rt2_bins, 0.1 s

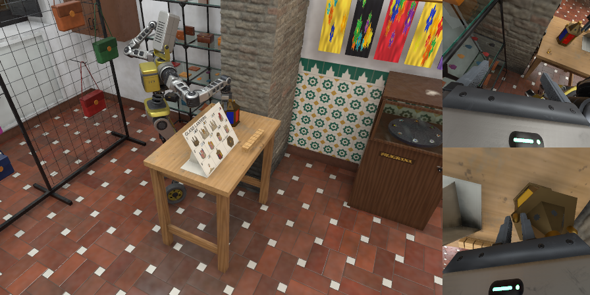R 371 -393 153, 0 0 -100, 38 93 0, 20. L 205 335 406, 66 -41 -63, -58 -81 -9, 110. Base. Camera -317 -2187 1223, 28 76 -59, 94 -35 -1

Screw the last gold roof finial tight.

0 128 128 128 128 128 128 255 128 128 128 128 128 128 0 128 128 128
